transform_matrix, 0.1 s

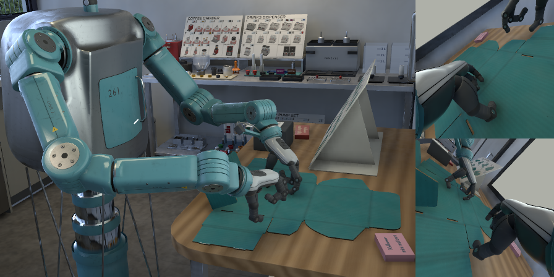R 596 -159 49, 21 32 -92, 51 77 38, 39, tips 15 9 115, 15 84 116, 6 43 74. L 567 35 9, -8 -25 -97, -94 35 -1, 39, tips 15 -10 114, 15 -84 116, 6 -43 74. Base. Camera 830 -1115 539, -35 88 -31, 93 36 -5
right matrix: -0.833 0.512 0.210 0.596 0.553 0.769 0.320 -0.159 0.002 0.382 -0.924 0.049; gripper: 0.039; thumb: 0.015 0.009 0.115; index: 0.015 0.084 0.116; middle: 0.006 0.043 0.074
left matrix: -0.342 -0.936 -0.085 0.567 -0.903 0.352 -0.247 0.035 0.261 -0.008 -0.965 0.009; gripper: 0.039; thumb: 0.015 -0.010 0.114; index: 0.015 -0.084 0.116; middle: 0.006 -0.043 0.074
base: 0.000 0.000 0.000

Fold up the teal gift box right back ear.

right matrix: -0.828 0.491 0.270 0.625 0.561 0.727 0.396 -0.169 -0.002 0.480 -0.877 0.034; gripper: 0.040; middle: 0.006 0.044 0.075
left matrix: -0.339 -0.936 -0.093 0.566 -0.904 0.352 -0.243 0.036 0.260 0.002 -0.966 -0.007; gripper: 0.035; thumb: 0.013 -0.014 0.115; index: 0.015 -0.086 0.117
